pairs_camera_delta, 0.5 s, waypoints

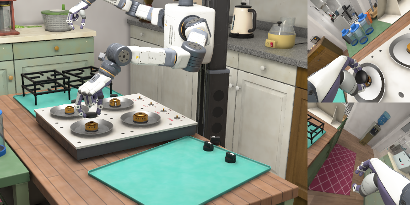R -419 -414 2514, -1 95 30, -96 7 -27, 31, tips 15 24 124, 24 69 126, 6 69 125, -10 40 66, -21 39 60. L -218 33 1578, -2 95 30, 86 -14 49, 39, tips 14 -18 124, 24 -72 125, 6 -72 125, -10 -43 56, -22 -42 51. Base. Camera 628, 1 -95 -30

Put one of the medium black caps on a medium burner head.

R: position x=+0 y=+0 z=+0 grip=+1 thumb thumb_x=+0 thumb_y=+0 thumb_z=+0 index index_x=+0 index_y=+0 index_z=+0 middle middle_x=+0 middle_y=+0 middle_z=+0 ring ring_x=+0 ring_y=+0 ring_z=+0 little little_x=+0 little_y=+0 little_z=+0 | L: position x=+5 y=+13 z=-3 rotation rx=+0.0 ry=-0.7 rz=-0.7 grip=-15 thumb thumb_x=+1 thumb_y=-21 thumb_z=-4 index index_x=-1 index_y=+10 index_z=-2 middle middle_x=+0 middle_y=+10 middle_z=-3 ring ring_x=+0 ring_y=+0 ring_z=+0 little little_x=+0 little_y=+0 little_z=+0 | base forward=+0 left=+0 turn_left=+0.0
